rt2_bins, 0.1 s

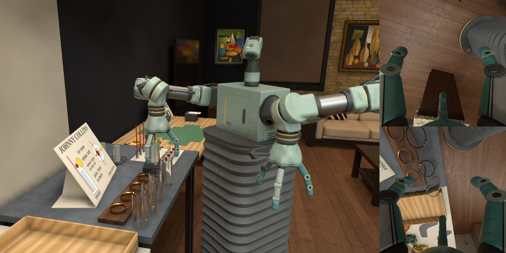R 483 1 278, -1 0 -100, -8 100 0, 122, tips 0 -70 147, 60 34 147, -60 34 147. L 320 440 271, 0 0 -100, 0 -100 0, 142, tips 0 82 147, 71 -41 147, -71 -41 147. Base. Camera 967 938 670, -54 -80 -26, -83 55 1

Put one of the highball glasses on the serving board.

0 139 128 113 130 128 140 65 128 130 128 125 127 128 131 127 128 128 128 128 128 128 128 0 128 128 128 128 128 128 128 128 128 128 128 128
